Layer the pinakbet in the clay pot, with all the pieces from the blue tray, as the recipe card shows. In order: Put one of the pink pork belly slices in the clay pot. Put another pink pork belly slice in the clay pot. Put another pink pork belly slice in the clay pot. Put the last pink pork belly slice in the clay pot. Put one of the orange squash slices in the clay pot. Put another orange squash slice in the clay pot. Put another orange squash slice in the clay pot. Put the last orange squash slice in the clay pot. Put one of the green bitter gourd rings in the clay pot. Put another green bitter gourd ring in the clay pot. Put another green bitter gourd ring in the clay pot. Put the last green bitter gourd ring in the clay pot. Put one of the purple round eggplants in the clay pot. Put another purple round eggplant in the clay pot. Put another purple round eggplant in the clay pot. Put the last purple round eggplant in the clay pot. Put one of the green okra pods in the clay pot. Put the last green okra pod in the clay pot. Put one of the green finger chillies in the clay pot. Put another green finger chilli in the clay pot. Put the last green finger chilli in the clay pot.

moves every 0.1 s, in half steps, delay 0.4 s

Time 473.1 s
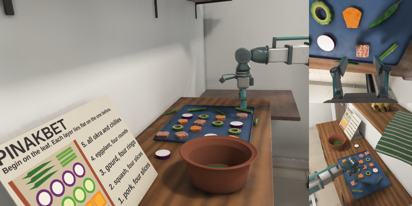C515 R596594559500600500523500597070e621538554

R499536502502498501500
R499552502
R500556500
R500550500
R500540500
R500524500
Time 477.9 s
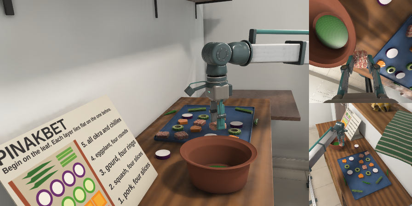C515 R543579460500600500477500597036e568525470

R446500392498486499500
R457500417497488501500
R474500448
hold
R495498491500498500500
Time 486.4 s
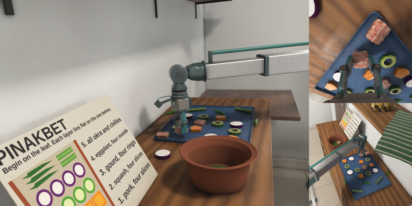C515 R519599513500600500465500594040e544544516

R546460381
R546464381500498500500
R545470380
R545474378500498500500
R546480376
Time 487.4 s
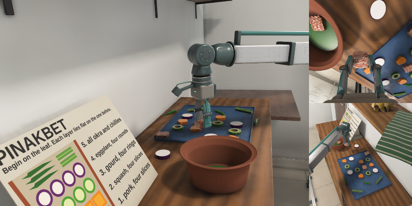C515 R535579469500600501463499593040e558525478

R540500395
R533500418500498500500
R519500450
hold
hold
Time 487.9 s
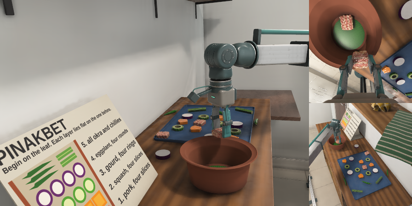C515 R545579444500600500462500592040e567525456

hold
hold
R500528500498502499500
R499558497498504499500
R499588497500506500500
R498600499
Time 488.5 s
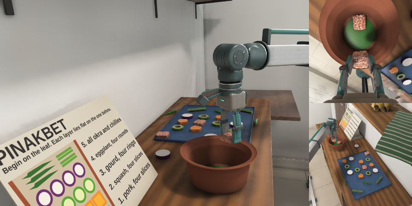C515 R548579435500600500461500592040e570525446

R500602500
R502594501500500500500
R502578501
R500558500
R500534500
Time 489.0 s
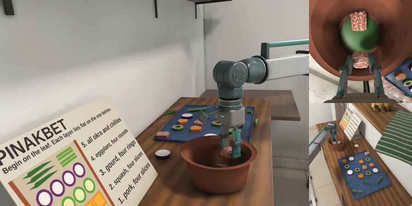C515 R548593435500600500464500593040e570535446

hold
hold
hold
R500502500500500500515
hold
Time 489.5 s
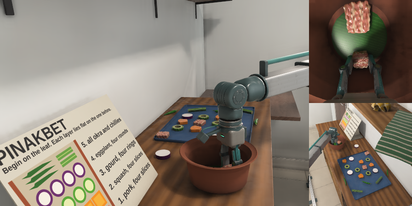C515 R548606435500600500464500593040e570548446

hold
hold
hold
hold
R500486500
R500464500
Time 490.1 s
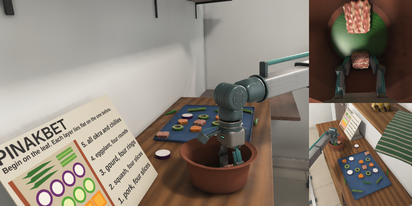C515 R548606435500600500464500593055e570549446

R500432500
R499402502
R493382510
R484378528
R469394552500504500500
R453424580500512500500
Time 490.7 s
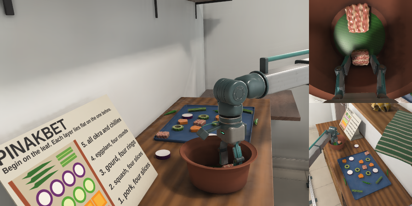C515 R548602435500600500464500593055e570545446

R441456599500520500500
R433478611500524500500
R431494616500526500500
R430500618500528500500
R430506618500528500500
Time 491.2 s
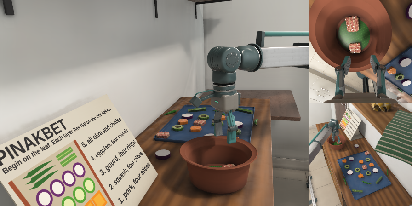C515 R544580442500600500466500594055e566525452

R430512618500528500500
R431522616502528501500
R434530615502528501500
R434536613502528501500
R434540613500526500500
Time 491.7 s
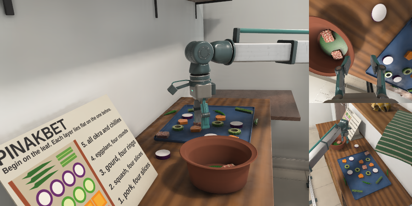C515 R530577465500600499483501599055e554523473

R433544611500526500500
R433548611500526500500
R435548611502528501500
R435546611502528501500
R441544603502526501500
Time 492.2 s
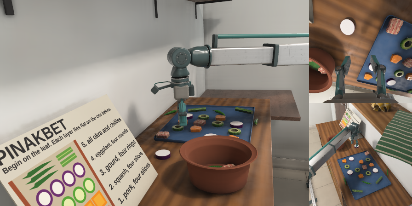C515 R517583489500600500503500600055e541528493

R451538585500524500500
R466526559500518500500
R481512533
hold
hold
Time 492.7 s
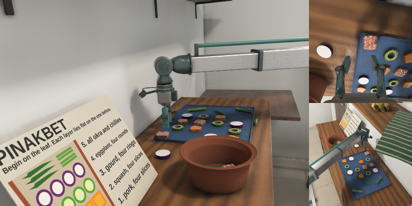C515 R503593511500600500522500598055e528537513

hold
hold
R498506499500498500500
R497512501500496500500
R497518501500494500500
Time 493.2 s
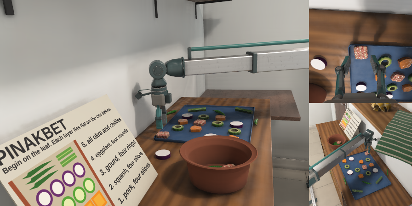C515 R499596519500600500530500596055e524539520

R498524504
R499534502500496500500
R499540502
R500538500
R500530500
R501520503
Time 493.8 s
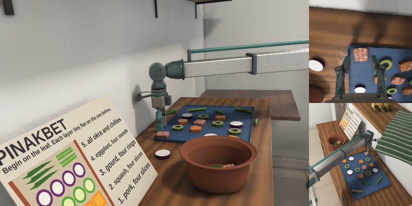C515 R499599519500600500527500596055e523542520

R502510505
R502504510
R503500512
R504500515
R504500515
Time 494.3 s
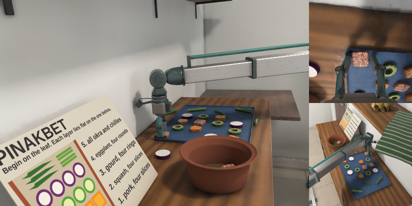C515 R499605519500600500526500597055e523548520

hold
hold
hold
hold
R498502495
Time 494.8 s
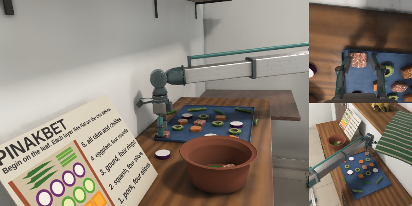C515 R499605522500600500526500596055e524548523

R498506490
R498510490
R498510495
R500508500
R500504500
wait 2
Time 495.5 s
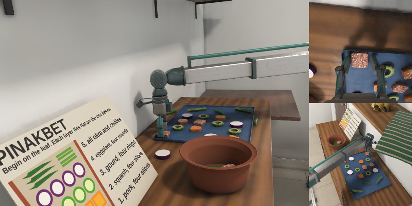C515 R499606521500600500526500597055e524549522

R500500500499500502480
hold
hold
hold
hold
hold
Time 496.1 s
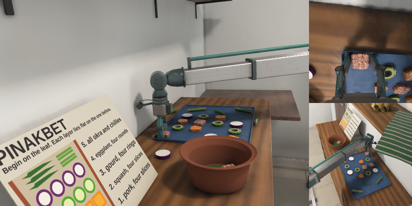C515 R499607521500600500526500596055e524550522

hold
hold
R500478500
R502452496500502500500
R509422480500512500500
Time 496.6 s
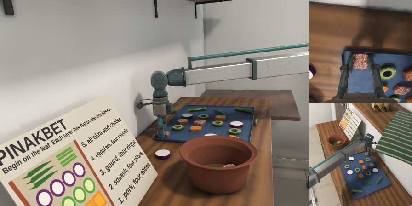C515 R499607521499600500526500596037e524550522

R518406458500522500500
R530412430500530500500
R539428408501534498500
R546448391501536498500
R549460384500538500500
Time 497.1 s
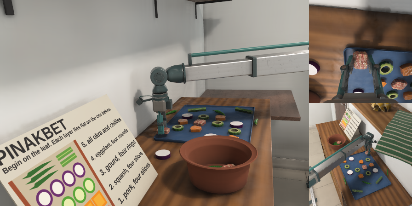C515 R500601520500600500528500596036e525544521

R551468380500538500500
R551468380500538500500
R552470379500536500500
R552472379500536500500
R552476379500536500500
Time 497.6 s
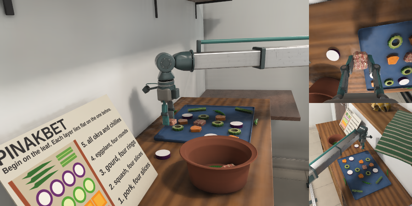C515 R507587502500600500549500587036e532532505

R552480379498536499500
R551486376498536499500
R551490376498536499500
R553494377500536500500
R551498380500536500500
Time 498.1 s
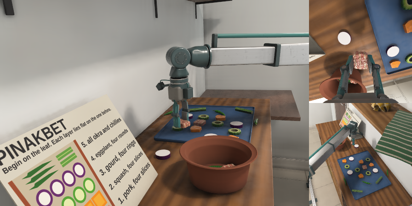C515 R517581478500600501570500571036e542526483

R545500395500534500500
R535500417500530500500
R521500450
R510500476
hold
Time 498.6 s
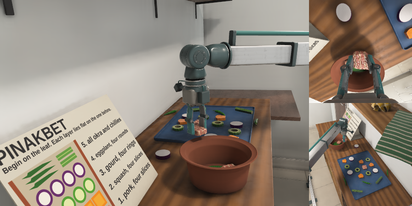C515 R528579453500600500586500551036e551524461

hold
R501500498498500499500
hold
hold
hold
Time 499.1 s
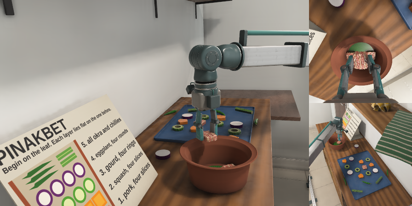C515 R532579442500600501592500539036e555524451

R500528500500504500500
R500556500500506500500
R500586500
R500600500
R502602501
R500596500
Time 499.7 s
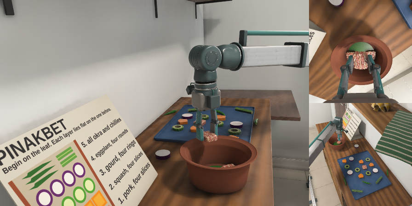C515 R532580442500600500592500539036e555525451

R500576500
R500558500
R500532500
hold
hold
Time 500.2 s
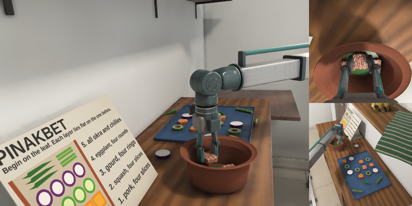C515 R532598442500600500593500537036e555542451

hold
R500502500500500500513
hold
hold
hold
hold
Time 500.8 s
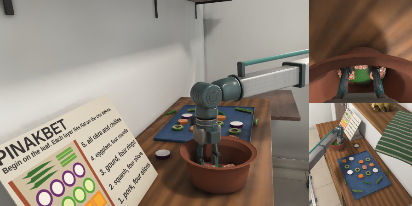C515 R532606442500600500593500537036e555548451

hold
R500496500
R500474500
R500444500
R501406503
R502380505
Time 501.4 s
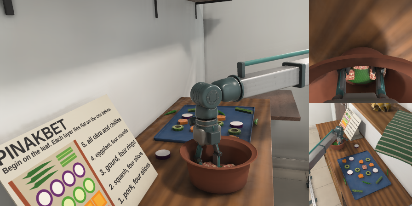C515 R532606442500600500593500537049e555549451

R502368525
R505374550
R509404586500492500500
R512440616500486500500
R514472636500480500500
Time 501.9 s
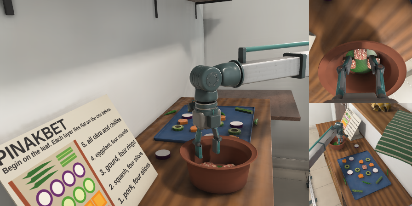C515 R532591442500600500593500537049e555537452

R514494645500476500500
R515508648500476500500
R515516648502476501500
R513526647502476501500
R514532645502474501500
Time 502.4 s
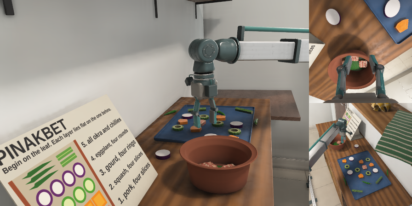C515 R534575462500600500590500544049e557521467

R514538645501474498500
R515540643501476498500
R515540643500476500500
R515540643500476500500
R515542643502476501500
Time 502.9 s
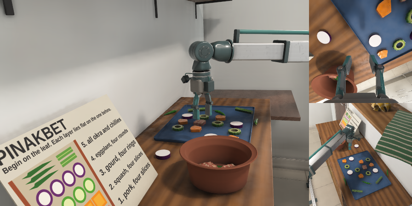C515 R537580492499600500581501559049e562524494

R515542643502476501500
R515542643502476501500
R515540639500476500500
R512534620500478500500
R509528595500482500500
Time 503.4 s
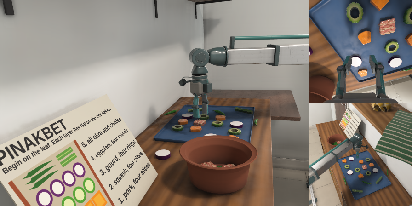C515 R541588521500600500569500572049e565532520

R505516559502488501500
hold
hold
hold
hold
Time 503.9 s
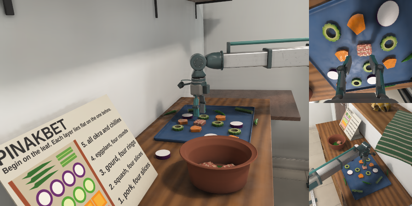C515 R543595546500600499558501582049e568539543

R500506500501500498519
R499512502
R499520502
R499526502
R501538503
R502548501
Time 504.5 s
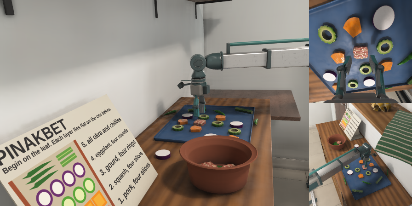C515 R543596548500600500556500583049e568540546

R500548500
R500538500
R500524500
R500512500
hold
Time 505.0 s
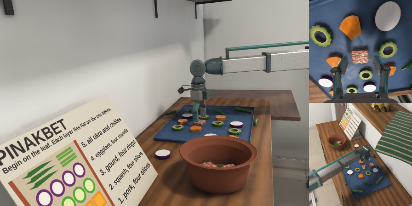C515 R544603549500600500556500583068e568545546

hold
hold
R500500500500500500470
hold
hold
hold
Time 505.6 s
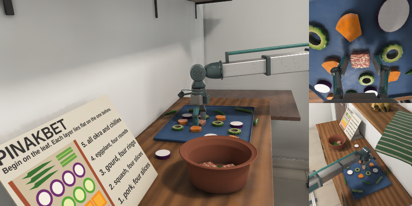C515 R543607549500600500556500583068e568549546

hold
hold
hold
hold
R500476500
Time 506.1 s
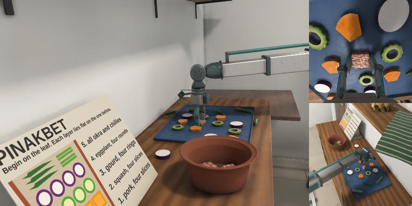C515 R543607549500600500556500583045e568549546

R500450496
R500418474500504500500
R500406444500510500500
R499416410500514500500
R499438384500518500500
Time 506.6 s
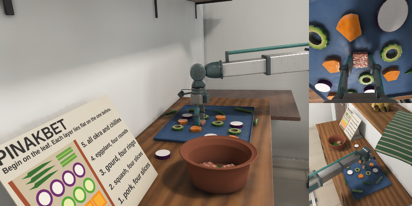C515 R543606549500600500556500583040e568549546

R499458369500518500500
R500470361500518500500
R499474358500518500500
R499474358500518500500
R499476358498518499500
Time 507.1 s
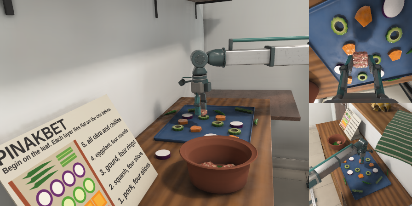C515 R543590534500600500563500578040e568535535

R499476358497516501500
R499476358497516501500
R499476358500516500500
R499478358500518500500
R498482356500518500500
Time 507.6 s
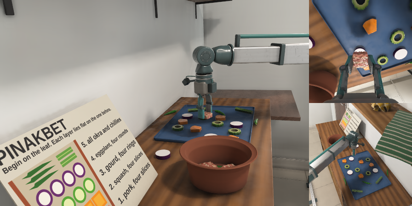C515 R543584505500600501572499569040e567530510

R500486357498518499500
R500490357498516499500
R500494357500516500500
R498498356499518502500
R498500356499518502500
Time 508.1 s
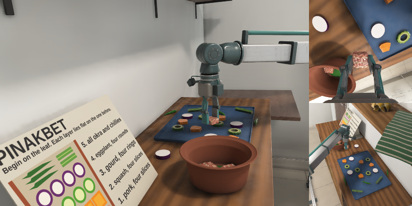C515 R542580476500600501580500560040e566526485

R498500356498518499500
R498500356498516499500
R499500358498516499500
R500500378500516500500
R501500405500514500500
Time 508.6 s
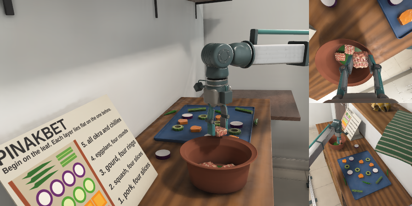C515 R542579447500600500587500550040e565525459

R501498442
hold
hold
hold
R500500500
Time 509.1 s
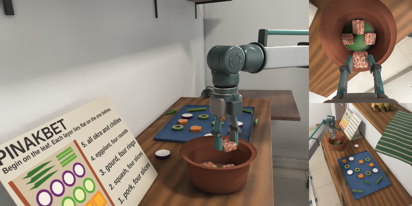C515 R542579422500600500592500540040e563524435

hold
R500516500
R498542499500496500500
R497572501
R497594501
R499602502499498502500
R500600500
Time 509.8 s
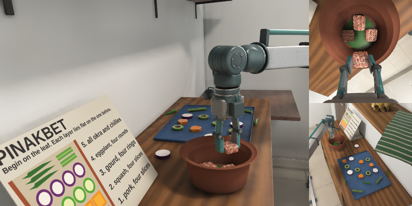C515 R542579420500600500592500539040e563525432

R500588500
R500568500500500500500
R500546500
hold
hold
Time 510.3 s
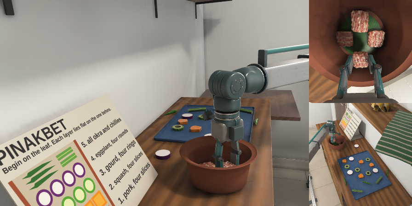C515 R541597420500600500591500541040e563540432

hold
R500502500500500500514
hold
hold
hold
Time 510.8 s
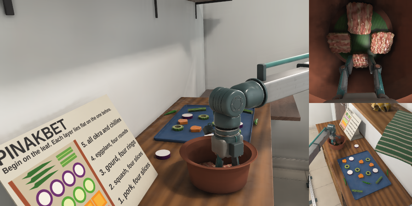C515 R541606420500600500591500541040e563548432

R500496500
R500478500
R500454500
R502422501
R502398505
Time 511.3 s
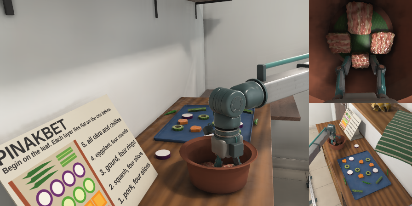C515 R541606420500600500591500541054e563549432

R508386523
R514392543500502500500
R523416573500514500500
R530444593500528500500
R535472611500540500500
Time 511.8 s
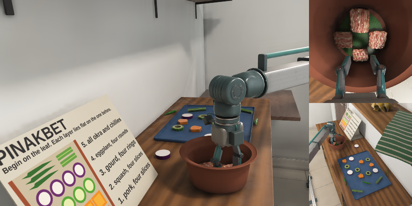C515 R541596420500600500591500541054e563539432

R537488618500546500500
R538496620500548500500
R540500621501548498500
R540502621501548498500
R540506621501548498500
